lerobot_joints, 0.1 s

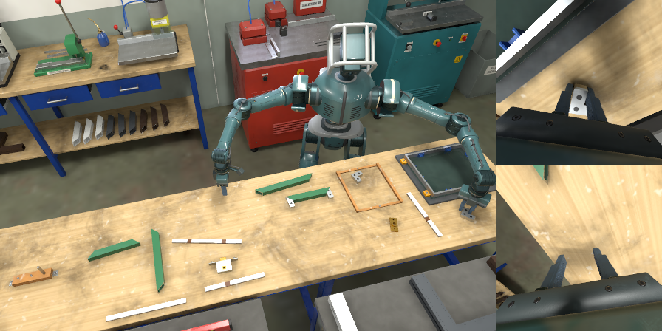R joints 100 54 -108 52 -79 86 -101, 544 -506 975, 1 0 -100, 99 12 1, 52. L joints 79 68 -82 63 87 -85 149, 480 561 914, 1 2 -100, 43 90 2, 26. Torso joints 395. Base. Camera 1547 -155 2250, -66 -16 -73, -17 98 -5
{"right_j1.pos": 100.3, "right_j2.pos": 54.3, "right_j3.pos": -108.0, "right_j4.pos": 52.2, "right_j5.pos": -79.1, "right_j6.pos": 85.6, "right_j7.pos": -100.6, "right_grip.pos": 47, "left_j1.pos": 78.6, "left_j2.pos": 67.9, "left_j3.pos": -82.4, "left_j4.pos": 62.6, "left_j5.pos": 86.6, "left_j6.pos": -85.0, "left_j7.pos": 149.2, "left_grip.pos": 23, "t1.pos": 395.5, "forward.pos": 0.0, "left.pos": 0.0, "turn_left.pos": 0.0}

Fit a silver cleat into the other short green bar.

{"right_j1.pos": 100.3, "right_j2.pos": 54.3, "right_j3.pos": -108.0, "right_j4.pos": 52.2, "right_j5.pos": -79.1, "right_j6.pos": 85.6, "right_j7.pos": -100.6, "right_grip.pos": 47, "left_j1.pos": 78.6, "left_j2.pos": 67.9, "left_j3.pos": -82.4, "left_j4.pos": 62.6, "left_j5.pos": 86.6, "left_j6.pos": -85.0, "left_j7.pos": 149.2, "left_grip.pos": 0, "t1.pos": 395.5, "forward.pos": 0.0, "left.pos": -0.2, "turn_left.pos": 0.0}
